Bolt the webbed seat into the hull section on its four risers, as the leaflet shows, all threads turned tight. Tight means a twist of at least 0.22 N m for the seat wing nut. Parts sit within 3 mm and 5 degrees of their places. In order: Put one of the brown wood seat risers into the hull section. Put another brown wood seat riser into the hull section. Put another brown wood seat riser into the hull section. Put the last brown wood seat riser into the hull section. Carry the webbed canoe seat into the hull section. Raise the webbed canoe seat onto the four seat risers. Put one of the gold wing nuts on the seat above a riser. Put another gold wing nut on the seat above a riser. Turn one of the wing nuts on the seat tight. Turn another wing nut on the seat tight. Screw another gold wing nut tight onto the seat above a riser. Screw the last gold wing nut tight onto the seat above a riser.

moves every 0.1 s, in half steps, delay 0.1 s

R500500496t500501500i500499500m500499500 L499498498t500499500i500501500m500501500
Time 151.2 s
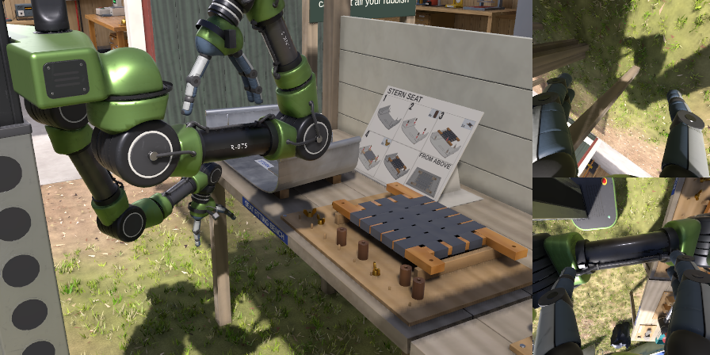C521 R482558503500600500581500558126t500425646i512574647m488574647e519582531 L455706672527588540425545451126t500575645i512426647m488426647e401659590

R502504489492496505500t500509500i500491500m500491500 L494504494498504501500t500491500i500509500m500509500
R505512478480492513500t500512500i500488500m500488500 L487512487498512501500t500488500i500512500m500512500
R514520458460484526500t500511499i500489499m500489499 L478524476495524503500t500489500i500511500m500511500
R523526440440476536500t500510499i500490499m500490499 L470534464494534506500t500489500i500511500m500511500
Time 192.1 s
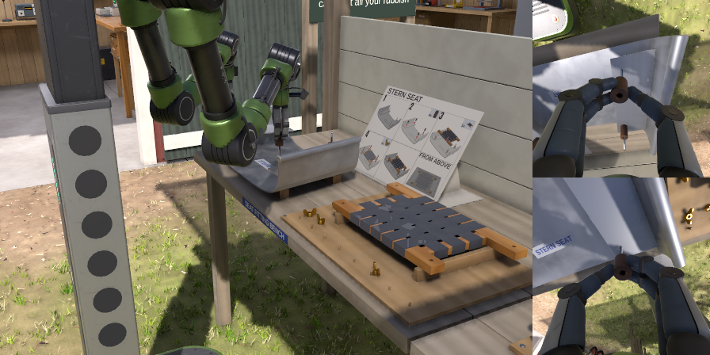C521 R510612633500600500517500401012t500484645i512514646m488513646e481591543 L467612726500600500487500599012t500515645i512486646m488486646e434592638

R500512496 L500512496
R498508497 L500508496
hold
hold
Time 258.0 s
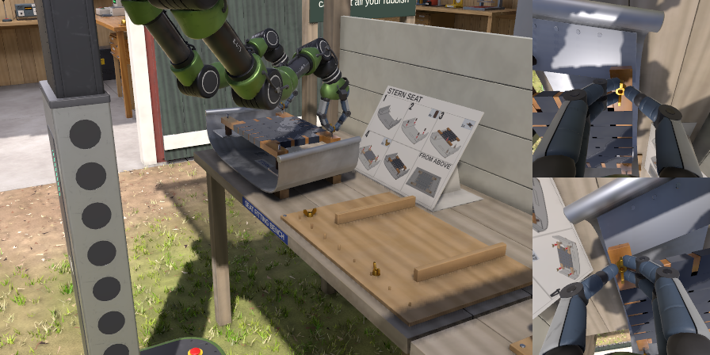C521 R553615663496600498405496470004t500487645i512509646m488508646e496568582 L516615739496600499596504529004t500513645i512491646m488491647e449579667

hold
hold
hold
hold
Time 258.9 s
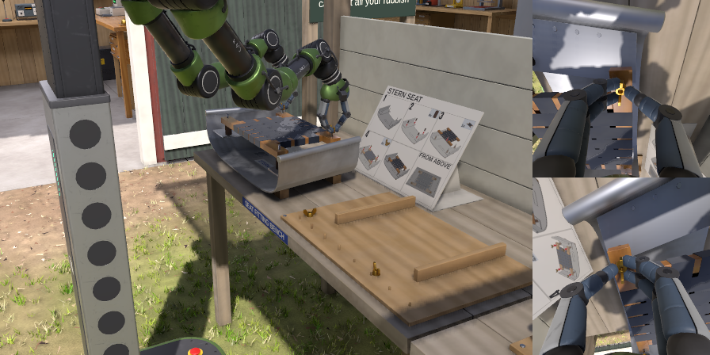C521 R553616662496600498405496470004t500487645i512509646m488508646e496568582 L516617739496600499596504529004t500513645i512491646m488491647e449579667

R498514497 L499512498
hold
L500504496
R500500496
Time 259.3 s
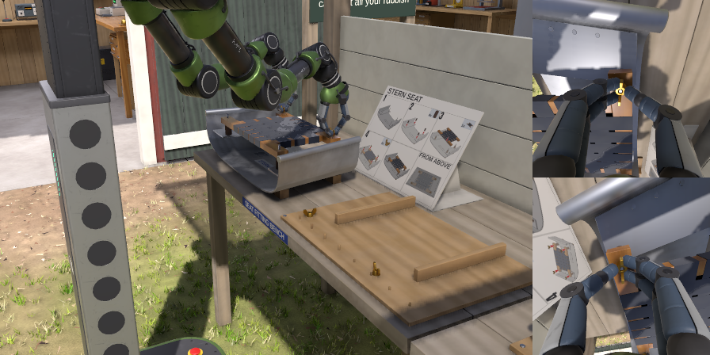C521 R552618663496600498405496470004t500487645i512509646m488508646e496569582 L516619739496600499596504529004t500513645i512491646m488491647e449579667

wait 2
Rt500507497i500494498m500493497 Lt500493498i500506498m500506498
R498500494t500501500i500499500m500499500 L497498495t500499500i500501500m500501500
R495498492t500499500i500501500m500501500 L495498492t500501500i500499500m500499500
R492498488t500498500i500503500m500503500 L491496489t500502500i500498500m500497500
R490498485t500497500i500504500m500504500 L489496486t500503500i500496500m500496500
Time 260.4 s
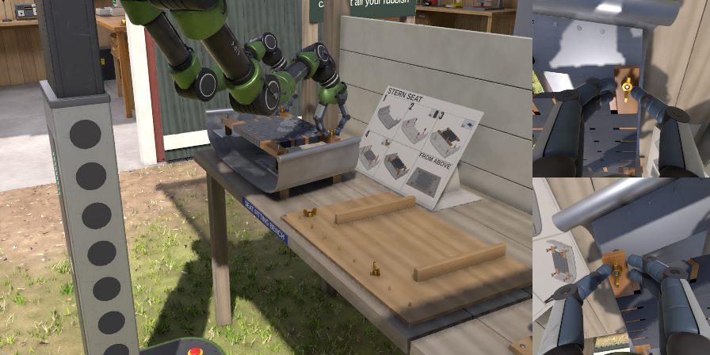C521 R551618660497600498405496470028t500475646i512520646m488520647e494571580 L514618737496600500596504529028t500525645i512480646m488479647e448581665

R491498475t500499500 L491498475t500501500i500496500
R482500469t500503500 L483498470t500497500
R470500467 L470498467
R455500481t500502500 L455498481
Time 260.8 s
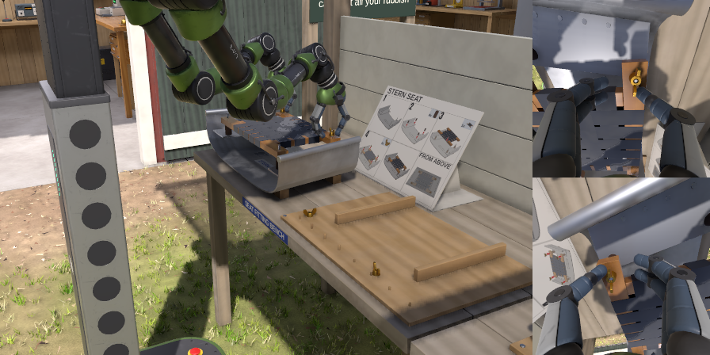C521 R549618656497600499405496470037t500471645i512526646m488526647e493574577 L512618733496600500596504529037t500529645i512475646m488474647e446583662

R444498502 L444498502
R452496528t500503500 L453498530t500497500
R472498549t500504500 L472498549
R502498556 L504498554t500496500
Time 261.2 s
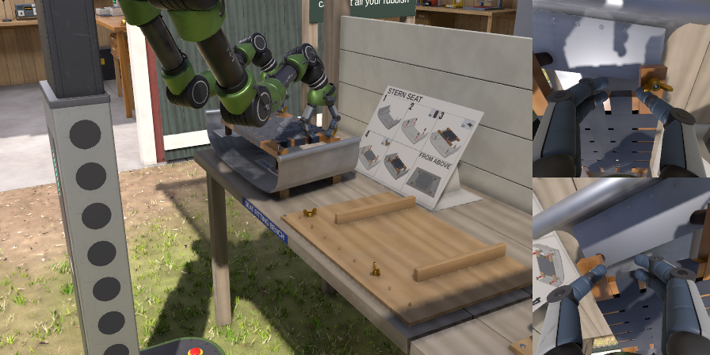C521 R541618657497600498405496470038t500471646i512526646m488526647e489577575 L505618734497600499596503529037t500529646i512474646m488474647e442585660

R530498550t500503500 L531498549500498500500
R551498527 L552500526
R561500499t500498501 L561500499t500503500
R551500465t500496501 L550498466t500505501
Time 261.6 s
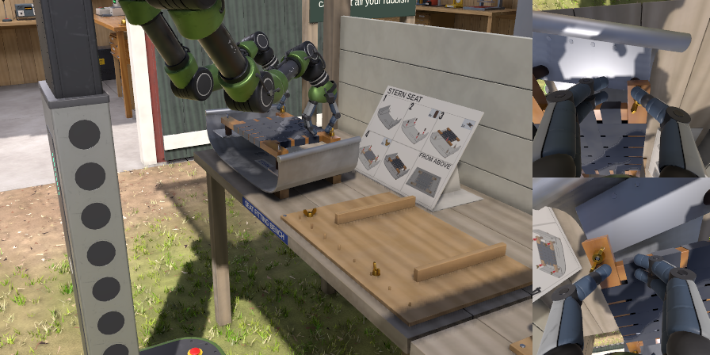C521 R545618665497600498405496470031t500478645i512526646m488526647e492570582 L508618741497600499595504530031t500522645i512474646m488474647e445581666

R532500442t500495501 L530496443
R499498435t500495500 L499494435t500505501
R471498440 L470496441
R449496468t500499500 L449496468
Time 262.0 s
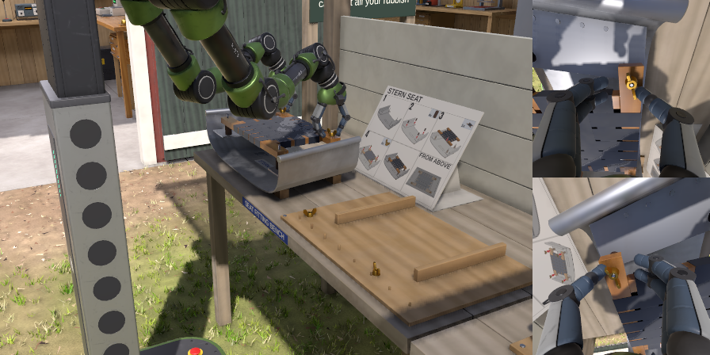C521 R550618658496600499405496470038t500471646i512526646m488526647e493573578 L513618734496600499595504530038t500529646i512474646m488474647e447582663

R440498498 L441498500t500498499
R451498531t500503500 L451498531t500497499
R471498552t500504499 L471500552t500495499
R502498556t500505499 L504498554t500495499
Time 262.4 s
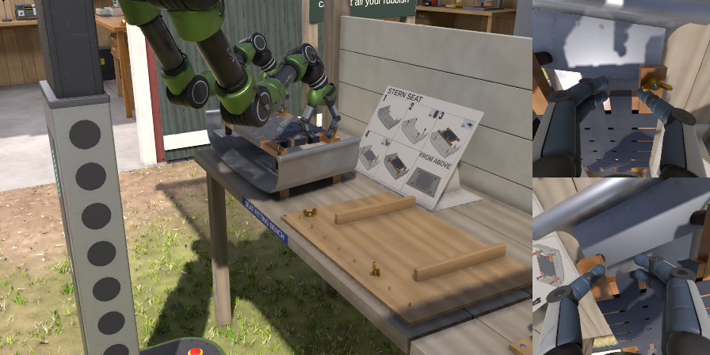C521 R541618657497600498405496470039t500469646i512526646m488526647e489577575 L505618734497600499595503530039t500531646i512474646m488474647e442585660

R530498550t500505499 L531498549t500496499
R551498527 L552498526t500499500
R561500499 L561500499
R551500465t500497501 L551498468t500504501
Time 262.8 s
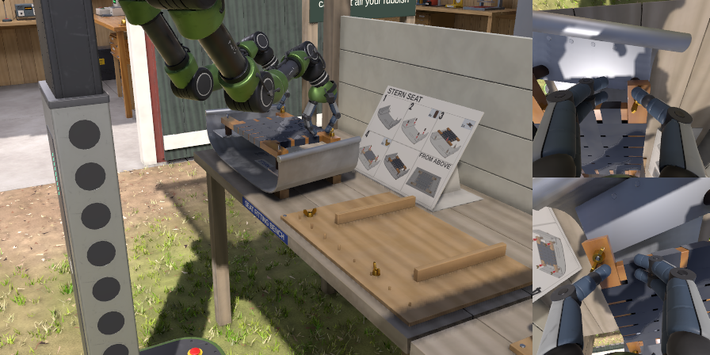C521 R545618665497600498405496470031t500477644i512526646m488526647e492570582 L508618741497600499595504530031t500523644i512474646m488474647e445581666

R532500442t500496501 L532498442t500505501
R499498435t500495501 L499496435t500505501
R471498440 L471496440
R448496467 L448494467
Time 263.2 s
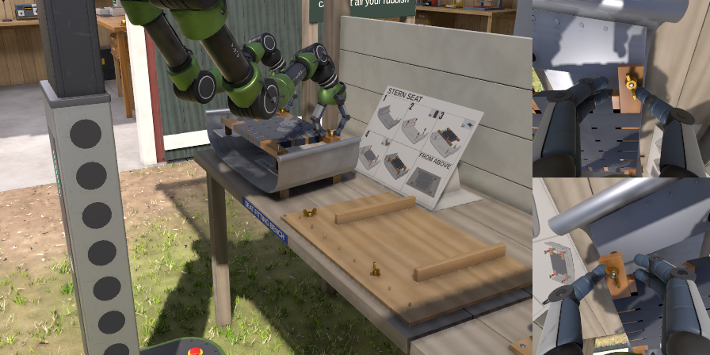C521 R549618658496600499405496470037t500471646i512526646m488526647e493573578 L513618734496600499595504530038t500529646i512474646m488474647e447582663

R440498498 L440496498
R451498531 L451498531t500497500
R472500553t500503499 L472500553
R503498557t500504499 L505500556t500496500
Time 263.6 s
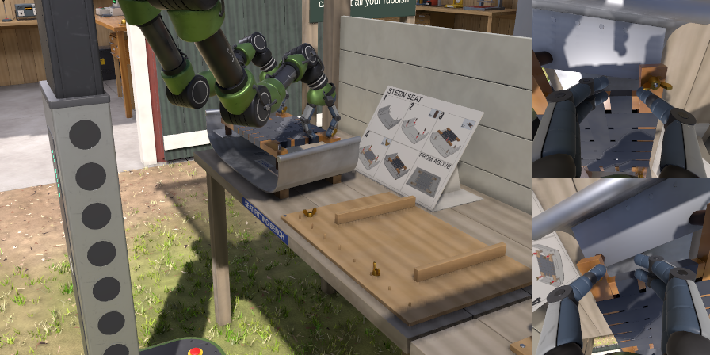C521 R541618657497600498405496470039t500470646i512526646m488526647e489577575 L505618734497600499595503530039t500530646i512474646m488474647e442585660

R531498549t500504500 L531498549t500496500
R551498524 L551500524t500499500
R562500496 L560500497
R551500465t500496501 L550498466t500504500
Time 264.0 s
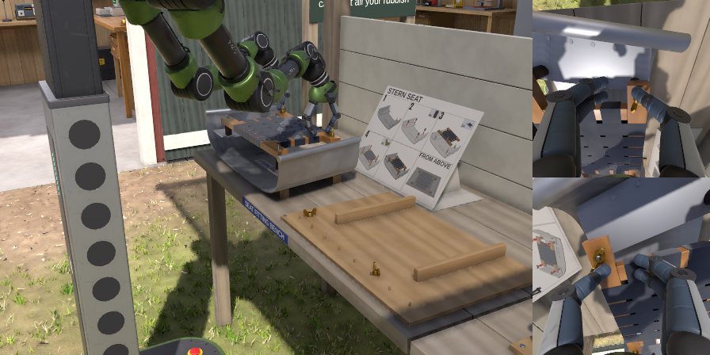C521 R545618665497600498405496470031t500477645i512526646m488526647e492570582 L508618742497600499595504530031t500523645i512474646m488474647e445581666

R532500442t500495501 L530496443t500505500
R499498435 L499496435t500505500
R470496441t500497500 L471496440
R447496470 L448496467
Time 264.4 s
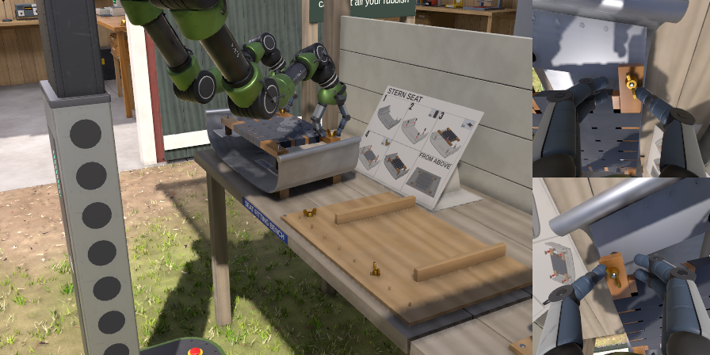C521 R550618657496600499405496470037t500471646i512526646m488526647e493573578 L513618734496600499595504530038t500529645i512474646m488474647e447582663

R440498498 L441496500t500498500
R451498531t500503499 L451498531t500497500
R471500552t500504499 L472500553t500496500
R503498557t500504499 L505500556t500495500
